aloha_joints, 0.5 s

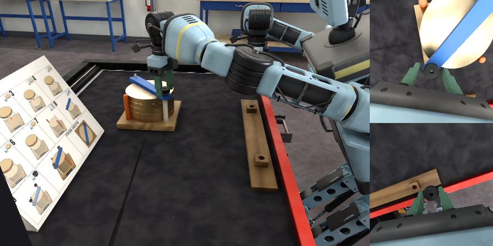R joints 131 35 -76 125 112 -102 -84, 358 -123 125, 0 -1 -100, -5 -100 2, 35. L joints 134 5 -90 42 100 -103 -158, 643 95 145, -1 -1 -100, -27 -96 1, 57. Torso joints 390. Base. Camera 409 950 528, 17 -85 -50, -98 -19 -1
[2.336, 0.095, -1.568, 0.726, 1.743, -1.793, -2.764, 0.51, 2.294, 0.616, -1.329, 2.181, 1.951, -1.776, -1.463, 0.32, 0.390, 0.000, 0.000, 0.000]

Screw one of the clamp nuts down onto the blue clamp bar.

[2.395, 0.219, -1.567, 0.948, 1.809, -1.750, -2.466, 0.51, 2.295, 0.614, -1.329, 2.181, 1.952, -1.776, -1.461, 0.00, 0.390, 0.000, 0.000, 0.000]
